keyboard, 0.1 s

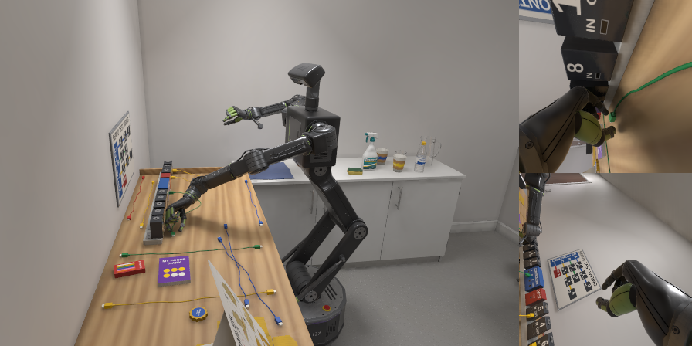R -174 454 2020, -83 43 -35, -7 -71 -70, 8, tips 15 31 125, 16 63 126, 6 43 74, -10 40 66, -21 39 60. L -325 758 1347, 12 69 -72, 94 15 30, 13, tips 15 -27 124, 15 -67 126, 6 -43 74, -10 -40 66, -21 -39 60. Base. Camera 781, 1 35 94, 100 -3 0

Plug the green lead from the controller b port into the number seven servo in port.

R> x1 L> f2 s1
